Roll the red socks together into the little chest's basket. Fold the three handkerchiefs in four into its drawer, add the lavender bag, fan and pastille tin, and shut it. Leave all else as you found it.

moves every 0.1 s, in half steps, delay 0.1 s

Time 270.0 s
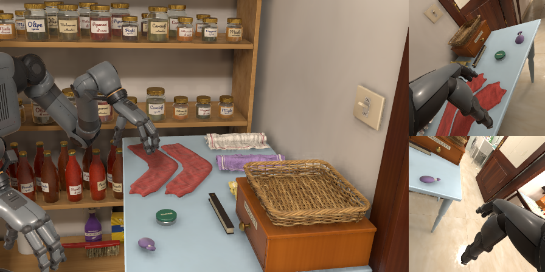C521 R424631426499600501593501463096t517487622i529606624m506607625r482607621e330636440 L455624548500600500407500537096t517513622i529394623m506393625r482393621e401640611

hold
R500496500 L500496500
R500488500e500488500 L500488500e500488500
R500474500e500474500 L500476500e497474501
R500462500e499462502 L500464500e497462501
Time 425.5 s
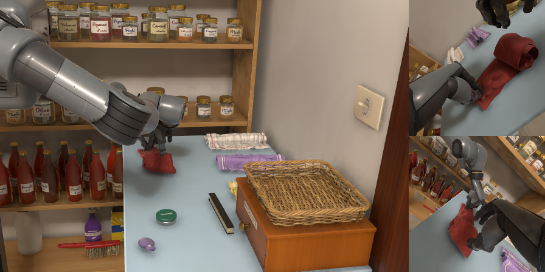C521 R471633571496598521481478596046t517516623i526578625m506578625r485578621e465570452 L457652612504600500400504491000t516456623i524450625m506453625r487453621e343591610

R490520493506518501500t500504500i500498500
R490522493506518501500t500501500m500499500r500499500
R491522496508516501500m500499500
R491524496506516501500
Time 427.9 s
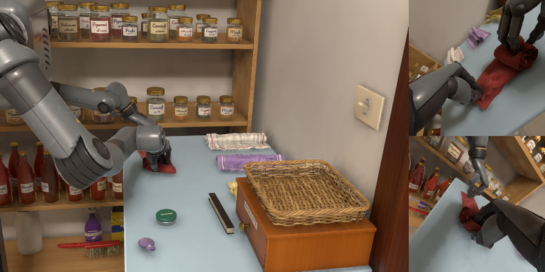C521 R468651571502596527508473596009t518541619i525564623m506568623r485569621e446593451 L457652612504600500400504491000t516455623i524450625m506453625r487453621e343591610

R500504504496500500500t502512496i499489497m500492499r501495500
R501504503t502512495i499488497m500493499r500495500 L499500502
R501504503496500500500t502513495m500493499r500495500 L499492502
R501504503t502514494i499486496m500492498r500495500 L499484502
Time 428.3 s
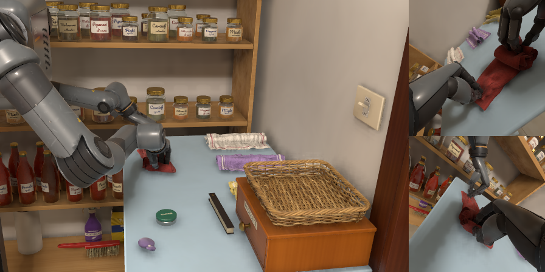C521 R468651572502597525508475597001t518544619i525561623m506563623r486563621e446593452 L457651612504600500400504491000t516455623i524450625m506453625r487453621e343591610

R501504503t502516493i499485495m500491497 L499476502t504477489i499516493m500508496
R501504503497500501500m500491497r500496500 L500472500t503485493i499511495m500505497
Rt502517492i499484494m500491497 L500472500t503488495i499509496m500504497
Rt502518492m500491497 L505472504500498500500t502493497i499506497m500501498r500497501
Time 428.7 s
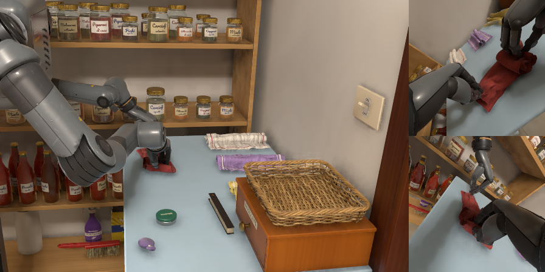C521 R468651573502597523508477597000t518544619i525560624m506562624r486558621e447593453 L457646612503600500400503491000t516456623i524449625m506452625r487453621e342590611

Rm500490497r500498500 L510474511500494500500t501498499i500502499m500498499r500496500
Ri499484494 L520474518501490498500t501508501i501494500m500494499r499493500
Rt502519491i499483494m500490496r500498500 L527474523501488498500t500504501i500498500m500495500
Rm500489496 L533474530501486498500t500509501i501494500m500492501r499492500
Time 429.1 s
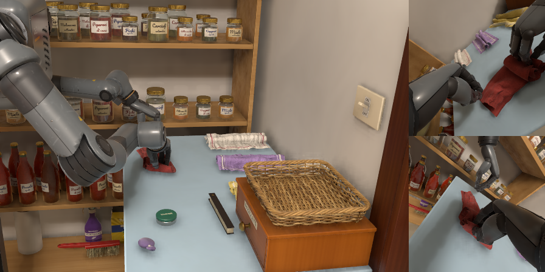C521 R468651573502597523508477597000t518544620i525560624m506561625r487556621e447593453 L460640615504600500401504486000t517459623i524446625m506449624r487448621e343590612

Rt502520490i499482493r500498500 L533476530501484498500t500509500i501492500m500490501r499491500
L522484519r499492500
Rt503521490m500489495 L508494508500496500500
Rr500499500 Lm500498500
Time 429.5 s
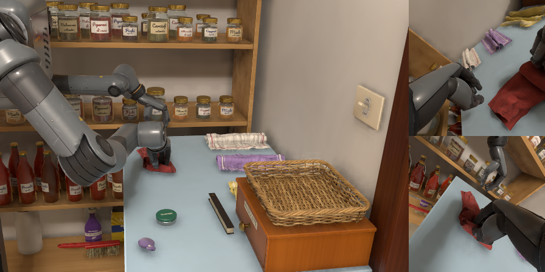C521 R468651573502597523508477597000t518544620i525559624m506560625r487555621e447593453 L465636620505600501403505477013t517468623i525438625m506438625r486438621e349593613

hold
hold
hold
R501504494496500500500 L506498501t500502500i500499500m500498500r500498500
R503500488494500499500 L510496502500498500500t500503500i500498500m500497500r500497500
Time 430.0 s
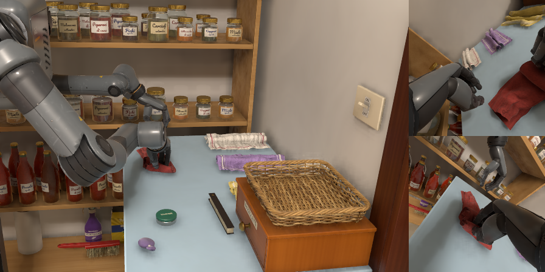C521 R468651573502597523508477597000t518544620i525559625m506560625r487554621e447593453 L465636620505600501403505477015t517469623i525437625m506437625r486437621e349593613

R505498483491498500500i498481492r500499500e519484491 L513492501t500503500i500497500m500497500
R505494478488498501500e524478491 L515490500501498498500m500498500e514502508
R504490480488496501500 L519488502501496498500t500503500i500497500m500497500r500498500
R505486483487496501500 L521486503501496498500r500498500
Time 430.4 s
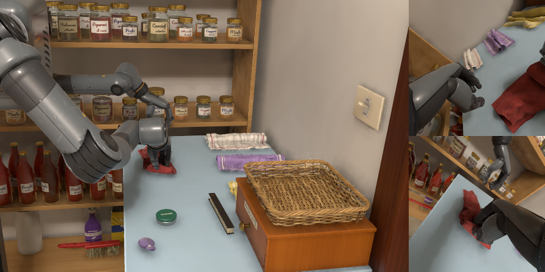C521 R469650569501599516507484598000t518544620i525560625m506560625r487554621e450590451 L468634620506600501403506475021t517472623i525434625m506434625r486434621e351594614

R505484485485496500500 L521484503501496498500t500503500i500497500m500497500r500497500
R504484486484496502500m500489495 L521486503500496500500
R502484490484494502500 L523486502498494499500t500503500i500497500m500497500r500497500
R501484494484494502500 L523484502499494497500
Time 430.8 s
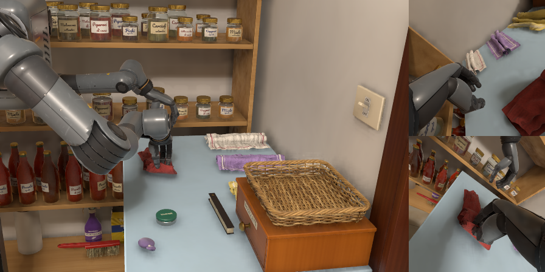C521 R470647565500600505503495600000t518544620i525560625m506560625r487553621e455585451 L473631621506600502404507472027t517475623i526431625m506431625r485431621e356595615

R499482502483494499500 L521486503501496498500t500504500i500497500m500497500r500496500
R499480508481492498500t503522489 L521486503501496498500t500502500r500498500
R497476516480490500500 L519488502t500504500i500497500m500497500r500497500
R497474521478488499500 L516488503501498498500
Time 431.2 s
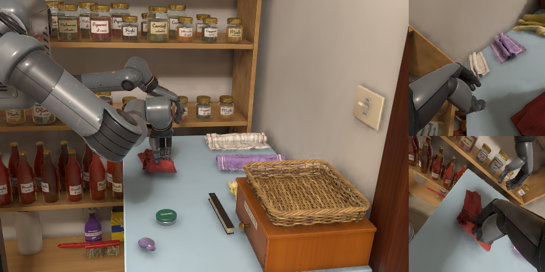C521 R470643565501600493498508600000t518544620i525560625m506559625r487553621e460580456 L477628621508600502405508469034t517478623i526428625m506428625r485428621e361597615

R496476524477488498500 L513490501501498498500t500504501i500497500m500497500r500497500
R495480526477488498500 L509494500500498500500
R493482525478488499500 L504496500500498500500t500502500m500498500r500498500
R493488525479488497500
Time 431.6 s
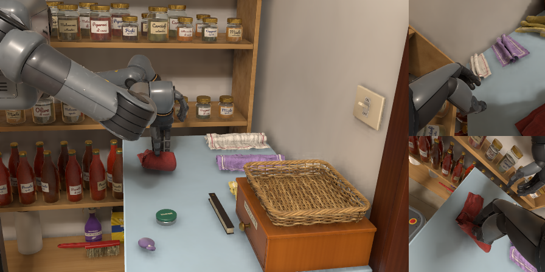C521 R469638570503597476489524596000t518544620i525560625m506559625r487553621e465573468 L480626621508600502406509467041t516482624i526425625m506425625r485425621e364597616

R494496528480488496500 L500500500
R493502530482486496500r500499500
R492506532482486496500
R492508533483488495500
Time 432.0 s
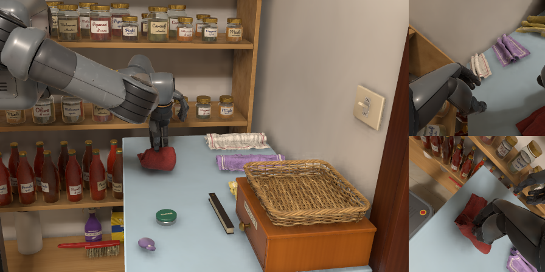C521 R468637575508592463480538590000t518544620i525560625m506559625r487553621e465569482 L480626622508600502406509467042t516483623i526425625m506424625r485424621e364597615

R492510533483488495500
R493512530485488495500
R496508520490492498500
R499504508496496498500
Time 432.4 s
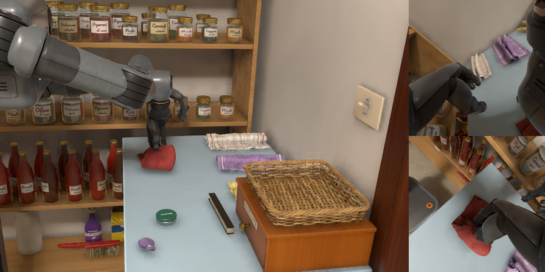C521 R466640581515587452474550583000t518544620i525559625m506559625r487552621e461566497 L480626622508600502406509467042t516483623i526425625m506424625r485424621e364597615

R499502502
hold
R500500500
hold
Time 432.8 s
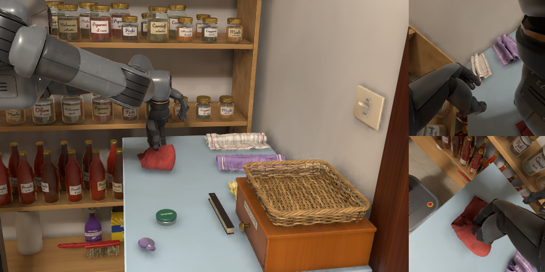C521 R466640582516586452473551582000t518544620i525559625m506559625r487552621e460566500 L480626621508600502406509467042t516483623i526425625m506424625r485424621e364597615

hold
hold
hold
hold
Re504490502 L509498504
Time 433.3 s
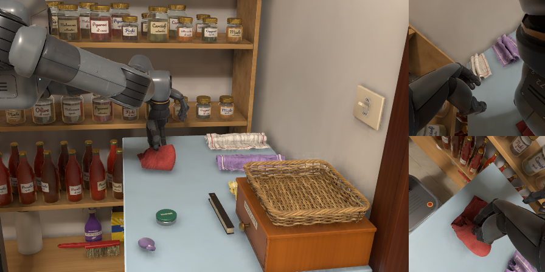C521 R466640582516586452473550582000t518544620i525559625m506559625r487552621e460566499 L480626622508600502406509467042t516483623i526425625m506424625r485424621e364597615

R499500502 L518494508
Re506482507 L530490511500502500500
R499502502 L538488513
R499500502e504486506 L544486515500502500500
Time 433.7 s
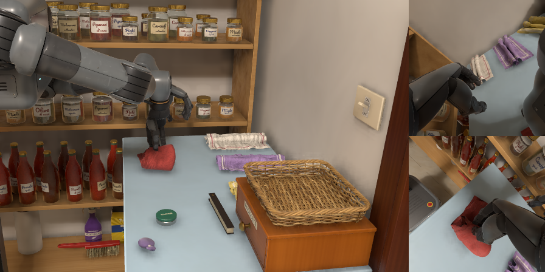C521 R466640582516586452473551582000t518544620i525559625m506559625r487552621e461564500 L485625623508600502406509468042t516483623i526425625m506424625r485424621e368597617

R498502504e501486507 L545484516
R498502504e501486512 L547484517500502500500
R498504505498500499500e498486514 L547484517
R498506505496498498500e493494515 L544486515501502498500
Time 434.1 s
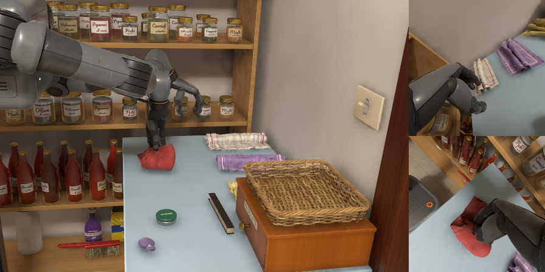C521 R466641583516586452473551582000t518544620i525559625m506559625r487552621e461561502 L495622627508600502405508469042t516483623i526425625m506424625r485424621e378596620

R498508505496496498500 L540486513
R497510503496496498500 L532490512500502500500
R496512505495496498500 L525490509
R498512505495496498500
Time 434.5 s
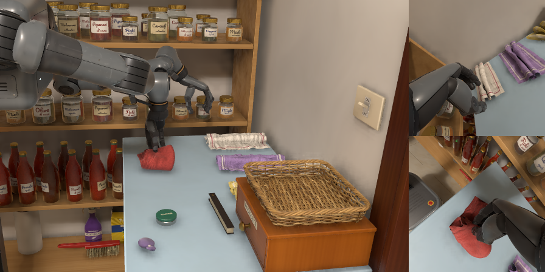C521 R465642584518585450472553580000t518544620i525559625m506559625r487552621e460560505 L502619630508600502405508470042t516483623i526425625m506424625r485424621e387595621

R498510505494496499500 L504498502
R498508504
R498508504496498498500
hold
